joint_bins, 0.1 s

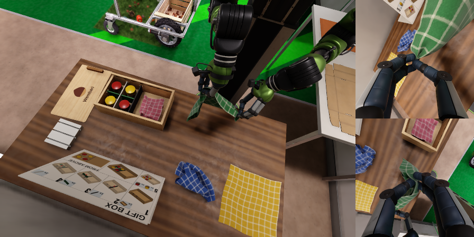R joints -9 -8 131 6 -92 156, 414 -183 333, -7 -20 -98, -84 -52 16, 0, tips 0 -6 146, 12 5 147, -12 5 148. L joints -30 -16 118 25 -87 39, 412 -11 255, 64 -30 -70, -75 -40 -52, 0, tips 0 4 142, 12 -7 146, -12 -2 144. Torso joints 843. Base. Camera 776 -191 813, -41 -8 -91, -34 94 7

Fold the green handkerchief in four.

124 133 127 126 123 130 0 128 128 128 128 128 128 128 128 128 134 129 122 138 130 118 0 128 128 128 128 128 128 128 128 128 128 128 128 128
